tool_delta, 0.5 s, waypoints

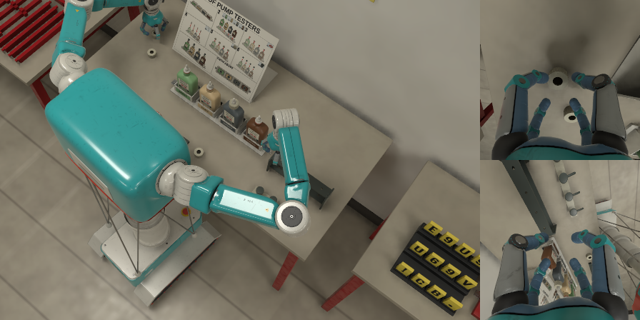R 191 1515 738, 0 100 1, -97 0 25, 50, tips 0 -32 123, 32 0 123, 0 32 123, -32 0 123. L -282 1753 1411, -1 100 0, 93 1 37, 51, tips 0 32 124, 31 0 123, 0 -32 123, -32 0 123. Base. Camera 1796, 4 91 42, 100 -4 0

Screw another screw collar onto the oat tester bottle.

R500500500500500500501t500500500i500500500m500500500r499500500 L507502517500500500501t500500500i500500500m500500500r499500500 B500500500
